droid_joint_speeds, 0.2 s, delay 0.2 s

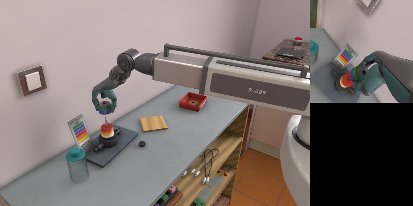R joints 4 93 137 1 -56 -2, 775 -36 1044, 0 0 -100, 100 -5 0, 42, tips 15 16 122, 24 74 123, 6 72 123, -8 29 65, -16 31 56. Torso joints 713. Base. Camera 328 713 1535, 27 -83 -48, -95 -31 -1

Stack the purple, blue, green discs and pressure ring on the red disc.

[0.00, 0.00, 0.000, 0.00, 0.00, 0.00, 0.71, 0.000, 0.000, 0.000, 0.000, 0.000, 0.000, 0.000, 0.000, 0.000, 0.000, 0.000, 0.000, 0.000, 0.000, 0.000, 0.000, 0.000, 0.000, 0.00]
